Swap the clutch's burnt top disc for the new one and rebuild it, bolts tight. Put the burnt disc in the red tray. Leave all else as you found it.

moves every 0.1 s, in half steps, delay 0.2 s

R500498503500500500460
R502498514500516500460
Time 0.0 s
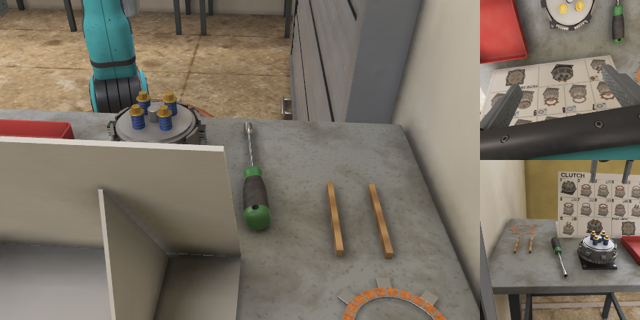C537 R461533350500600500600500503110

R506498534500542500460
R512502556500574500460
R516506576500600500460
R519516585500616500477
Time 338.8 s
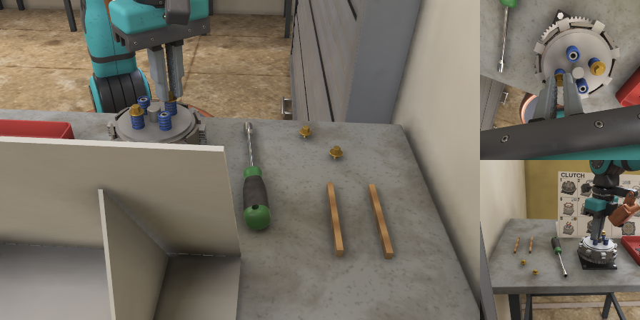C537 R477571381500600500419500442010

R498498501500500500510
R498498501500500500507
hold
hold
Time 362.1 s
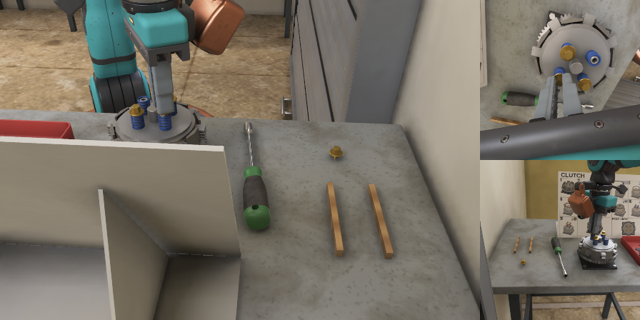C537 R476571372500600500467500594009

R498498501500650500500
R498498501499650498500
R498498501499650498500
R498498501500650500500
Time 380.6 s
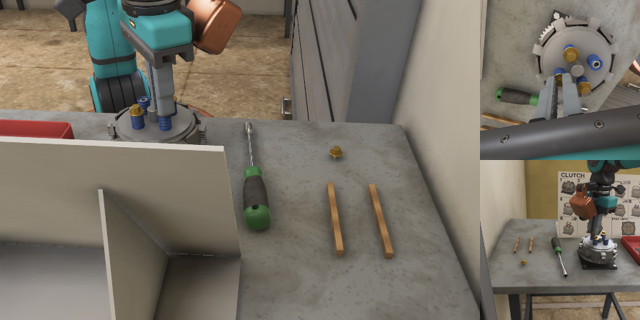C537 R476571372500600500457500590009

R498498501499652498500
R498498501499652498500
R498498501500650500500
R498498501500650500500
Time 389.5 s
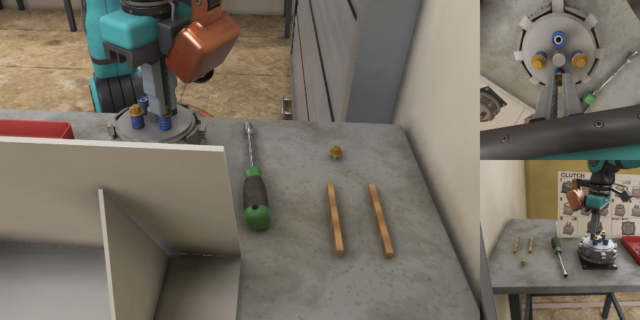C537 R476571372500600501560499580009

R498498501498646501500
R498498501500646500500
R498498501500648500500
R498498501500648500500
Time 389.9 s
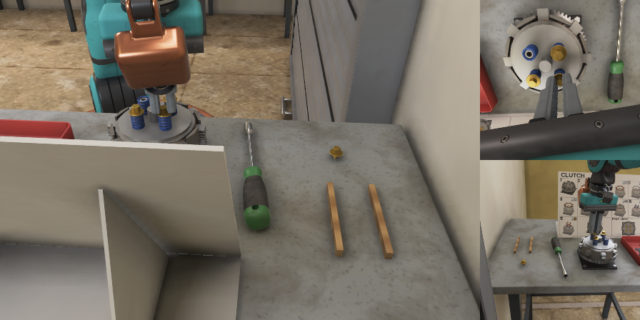C537 R476571372501600500600499502009

R497498500500648500500
R497498500501646502500
R497498500501646502500
R498498501500636500500
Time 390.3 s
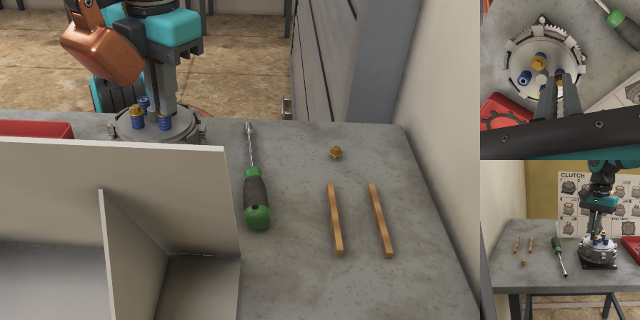C537 R476571372501600500571499430009

R498498501500620500500
R498496501500602500500
R498496501500592500500
R498496501500588500500
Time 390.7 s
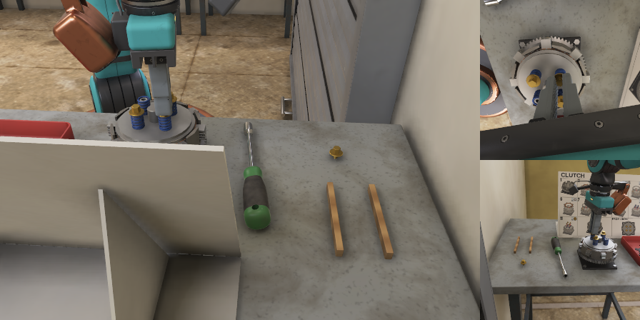C537 R476571372500600500504500400009

R498498501500586500500
R498498501500572500500
R498498501500548500500
hold
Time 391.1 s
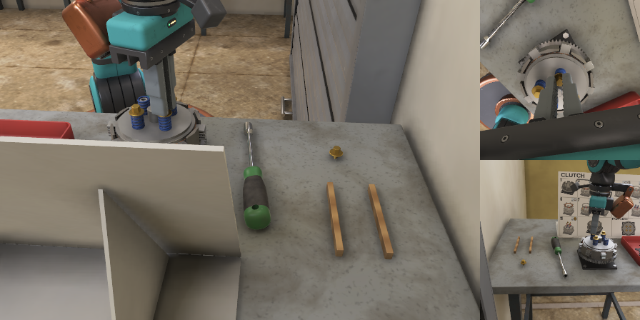C537 R476571372500600500462500408009

hold
hold
hold
hold
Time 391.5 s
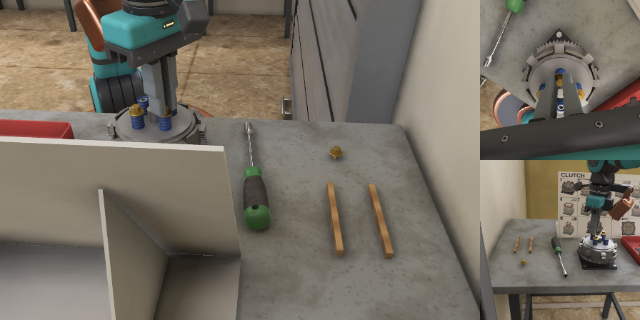C537 R476571372500600500439500420010

R498498501500502500515
hold
hold
hold
R503488503500496500500
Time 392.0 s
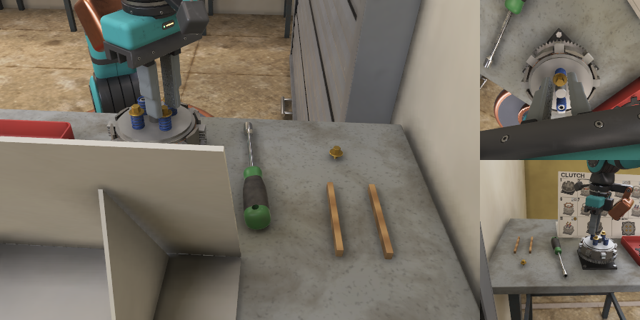C537 R476571372500600500439500421025

R514472504500492500500
R542464508500484500500
R578468514500478500500
R609480518500472500500
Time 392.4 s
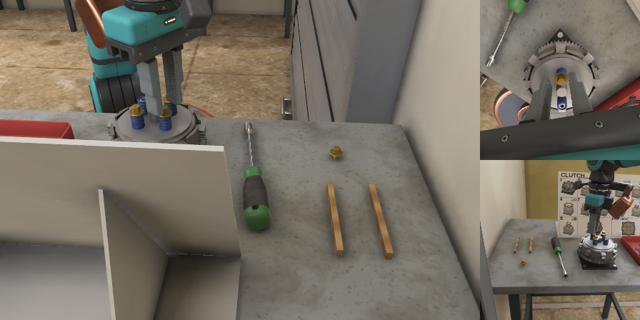C537 R478569372500600500440500420025

R629490520500468500500
R639494522499466498500
R643496523499464498500
R644496525500464497500
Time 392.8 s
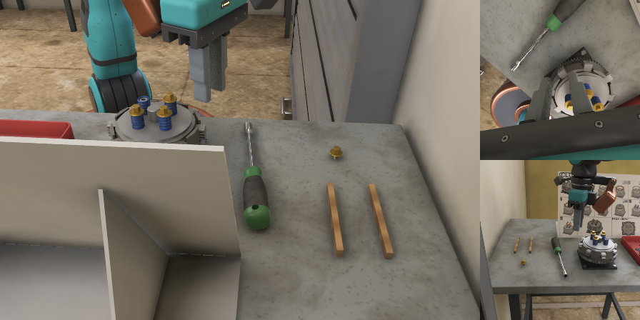C537 R494566374499600500453500412025

R644498525502466499500
R640508523502466499500
R633528521500466497500
R615556519500466497500
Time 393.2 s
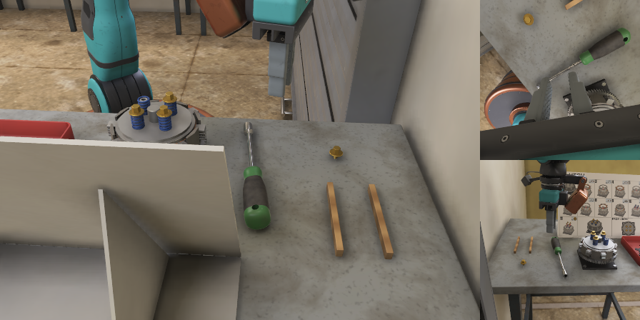C537 R517566377499600500471500404025

R585584515500466497500
R555594511499470498500
R528584507499476498500
R511560504499484498500
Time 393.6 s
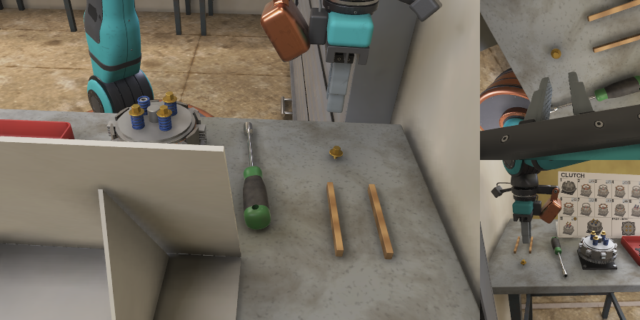C537 R534575380500600500489500401025

R503532503
hold
R498504501
hold
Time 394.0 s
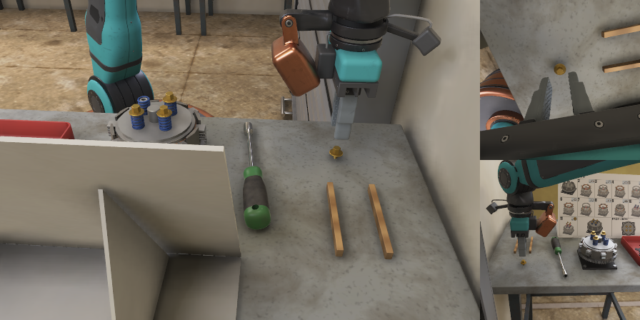C537 R537585380500600500497500400025

hold
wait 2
R498512501
R498526501
R498538501
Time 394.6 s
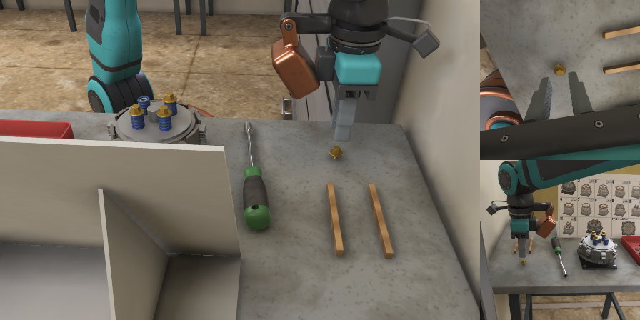C537 R537586380500600500498500400025

R498538501
R498528501
R498516501
R498506501500500500500
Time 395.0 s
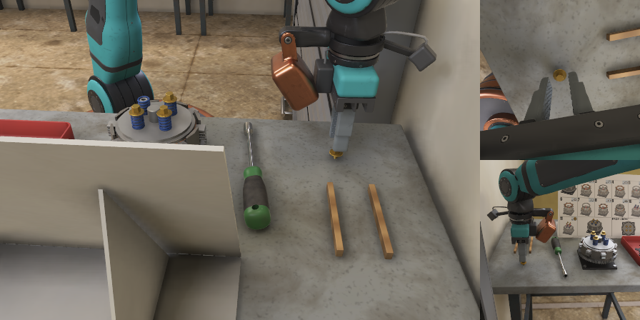C537 R537591380500600500498500400025

hold
R498498501500500500476
hold
hold
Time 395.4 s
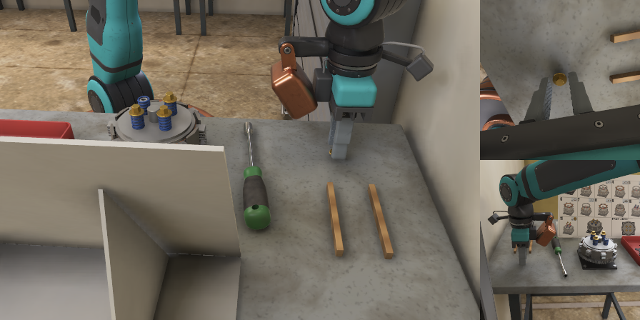C537 R537593380500600500498500400025

hold
hold
hold
R498474501500470500500
R498448501500438500500
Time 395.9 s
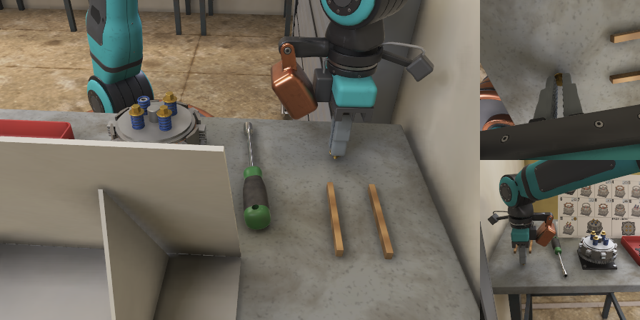C537 R537593380500600500498500400009

R497424503500402500500
R493412504500380500500
R487406503500366500500
R480404502500358500500
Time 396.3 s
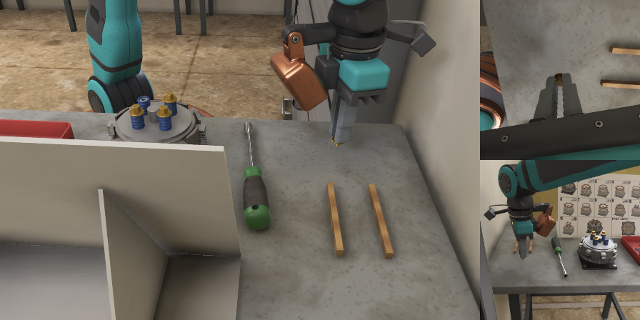C537 R537587380500600500524500403009

R467408502500356500500
R454416503500358500500
R440432502500360500500
R428450502500360500500
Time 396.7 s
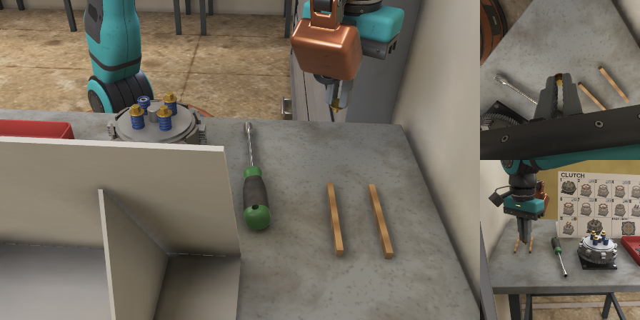C537 R535573380500600500583500445009

R418468503500360500500
R410482504500360500500
R408490504500362500500
R408494504500364500500
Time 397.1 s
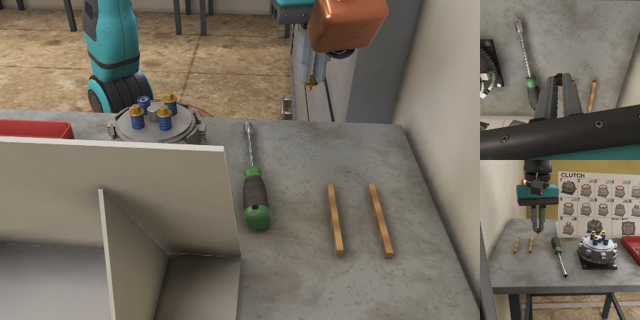C537 R523564380500600500596500527009

R409496503500366500500
R409498503500366500500
R409498503500368500500
R410498504500368500500
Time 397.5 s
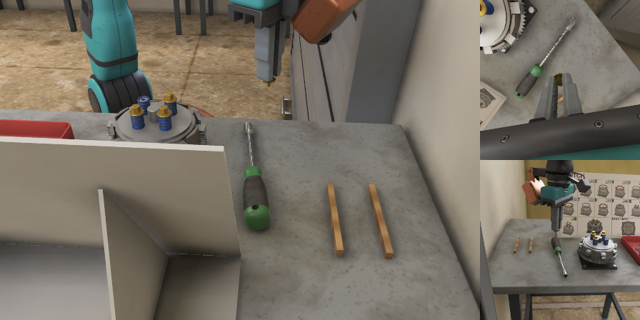C537 R509564381500600500552500585009

R410498504498368501500
R409496503498366501500
R409498503498366501500
R409496503500366500500
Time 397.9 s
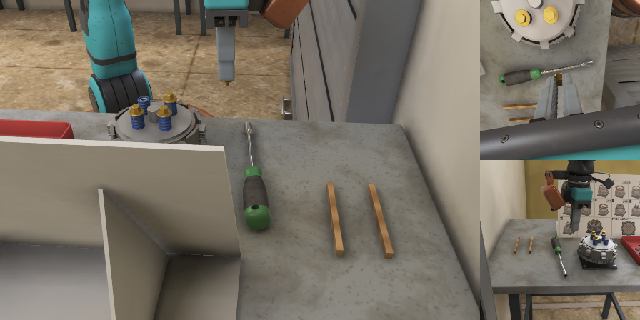C537 R495564381500600500483500599009

R410498504500366500500
R412500503500366500500
R412502503498366501500
R422512502500374503500
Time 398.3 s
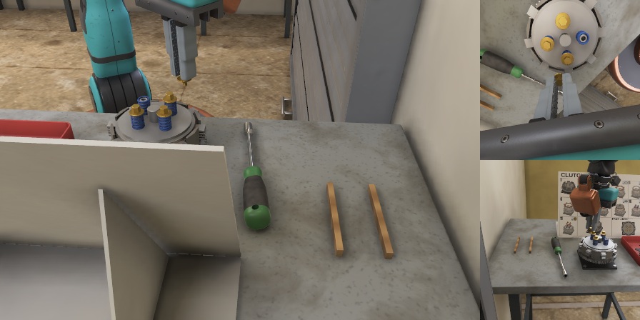C537 R481564381501600500422501562009

R440524502500386503500
R462528502500412503500
R480522502498444501500
hold
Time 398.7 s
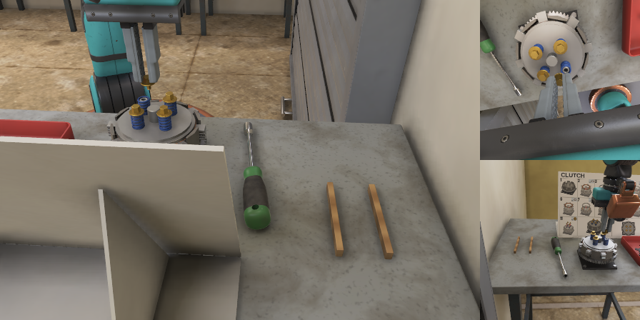C537 R470565381501600500400501507009

hold
hold
hold
hold
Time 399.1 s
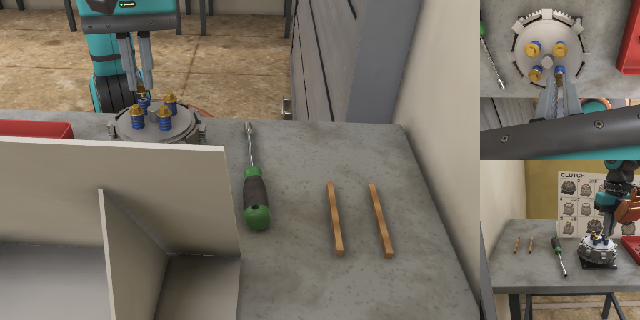C537 R468568381500600500402500482009

R500500503
R500504503
R498508501
R498510501500504500500
R498508501500522500500
R500504503500548500500
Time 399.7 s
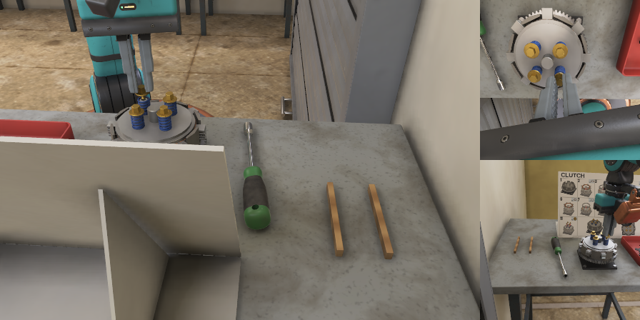C537 R468569381500600500402500482009

R498500501500584500500
R498500501502614499500
R498500501502634499500
R498500501500642500500
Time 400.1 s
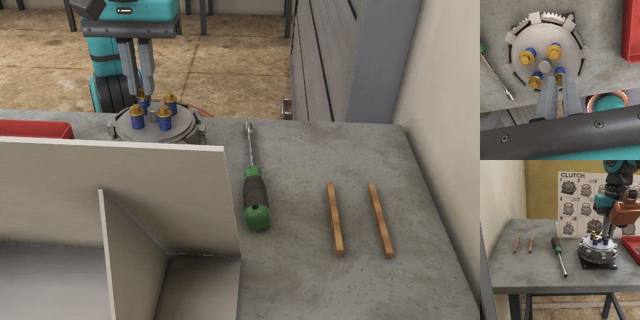C537 R468570381500600500401500511009

R498500501500646500500
R498500501500646500500
R498500501500648500500
R498500501500648500500
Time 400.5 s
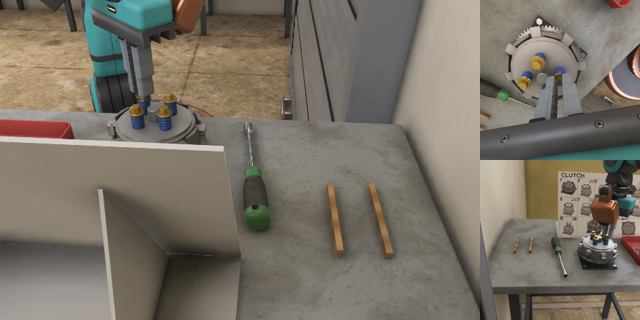C537 R468570381500600500436500576009

R498500501500648500500
R498500501500648500500
R498500501498648501500
R498500501498648501500
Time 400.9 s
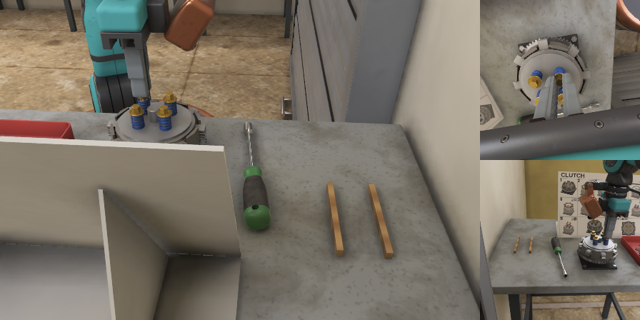C537 R468570381500600501510499600009

R498500501498648501500
R498500501498648501500
R498500501498646501500
R498500501500646500500
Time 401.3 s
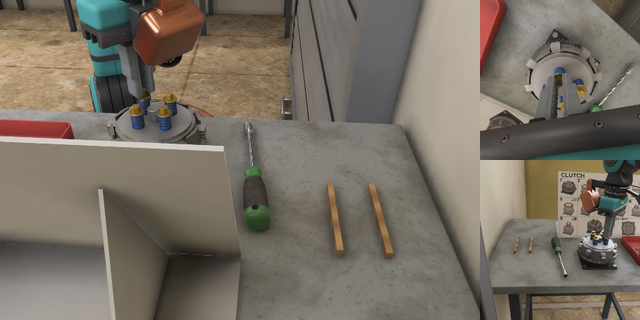C537 R468570381500600501578499562009

R498500501500648500500
R498498501500648500500
R498498501498648501500
R498498501498648501500
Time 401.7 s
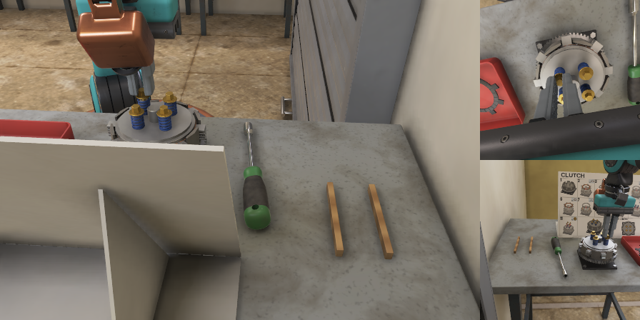C537 R468570381501600501599500487009

R498498501500646500500
R498498501500646500500
R498496501500646500500
R498496501500646500500
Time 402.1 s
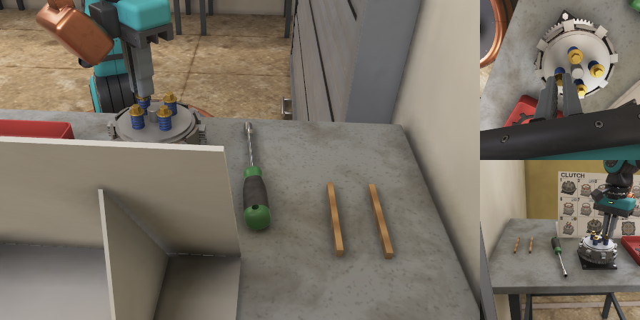C537 R468570381501600500560500420009

R498496501500646500500
R498496501500646500500
R498496501502648499500
R498496501502642499500
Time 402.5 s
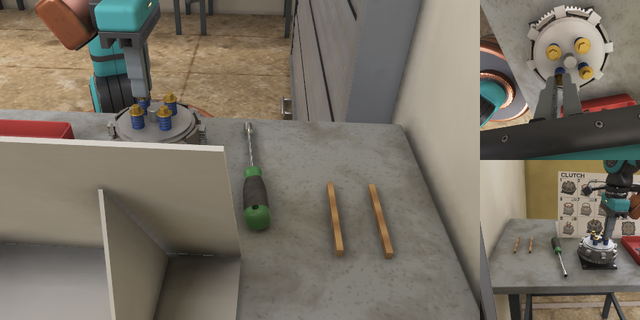C537 R468570381500600500484500401009

R498496501502614499500
R498496501500580500500
R498496501500546500500
hold
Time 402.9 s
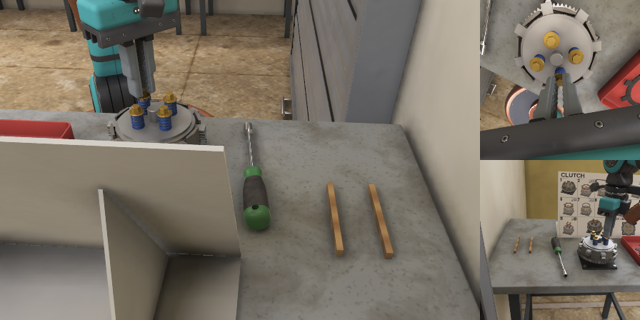C537 R468570381500600500423500436009

hold
hold
hold
hold
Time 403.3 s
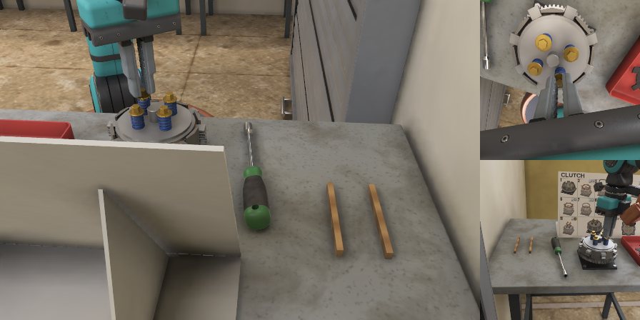C537 R468570381500600500415500447009

R498496501500476500510
R498496501500450500508
R498496501500412500500
R498498501500384500500
R500498503500364500500
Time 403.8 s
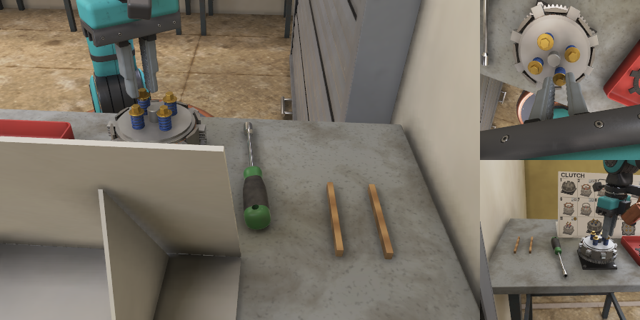C537 R468570381500600500421500439017

R500498503500354500500
R500498503498352501500
R498498501498350501500
R498498501500350500500
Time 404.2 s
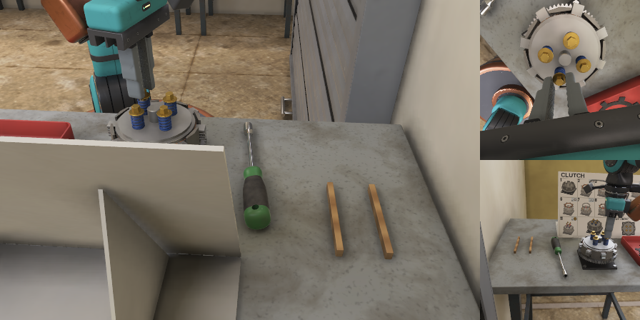C537 R468570381500600500476500403017

R498498501500350500500
R498498501500350500500
R500498503499350498500
R500498503499350498500
